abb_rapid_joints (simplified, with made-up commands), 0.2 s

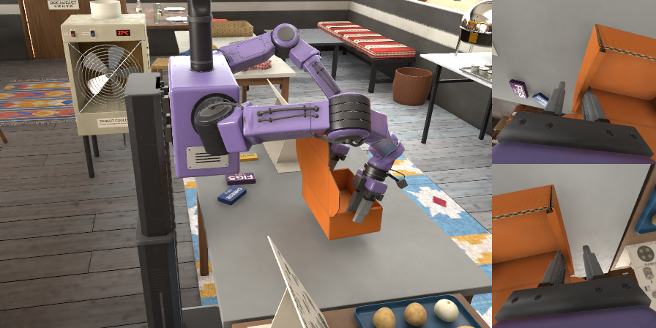R joints 108 29 46 91 -33 -90 -114, 444 -189 138, -35 -10 -93, 9 -99 7, 35. L joints 112 10 42 87 -20 -78 -106, 432 75 143, -34 4 -94, 7 -100 -7, 35. Torso joints 805. Base. Camera -44 -1211 842, 15 88 -45, 99 -16 1
T_ROB_R: MoveAbsJ [107.6,29.0,46.4,90.6,-32.6,-89.6,-113.6], v10, fine, tool0;
T_ROB_R: g_MoveTo 34.6;
T_ROB_L: MoveAbsJ [111.7,10.2,42.2,87.0,-19.9,-78.2,-106.1], v10, fine, tool0;
T_ROB_L: g_MoveTo 34.5;
Set_torso [805.1];
Set_base [0.0,0.0,0.0];

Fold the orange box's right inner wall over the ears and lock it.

T_ROB_R: MoveAbsJ [107.7,28.5,46.0,90.3,-32.9,-90.3,-113.6], v20, fine, tool0;
T_ROB_R: g_MoveTo 33.8;
T_ROB_L: MoveAbsJ [111.9,9.4,41.6,86.6,-19.5,-79.2,-105.0], v20, fine, tool0;
T_ROB_L: g_MoveTo 38.3;
